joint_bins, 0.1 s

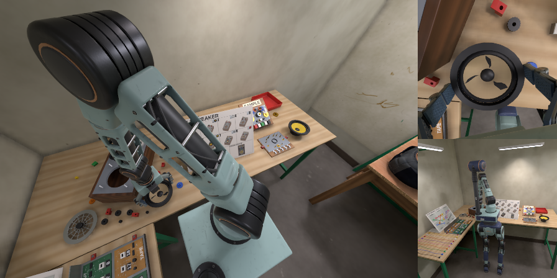R joints -39 35 5 132 -13 13 35, 279 240 856, 0 0 -100, 37 -93 0, 133. Torso joints 419. Base. Head -24 52. Camera -11 104 1548, 56 -25 -79, -41 -91 0

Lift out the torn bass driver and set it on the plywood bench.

128 129 128 128 128 128 128 255 128 128 128 128 128 128
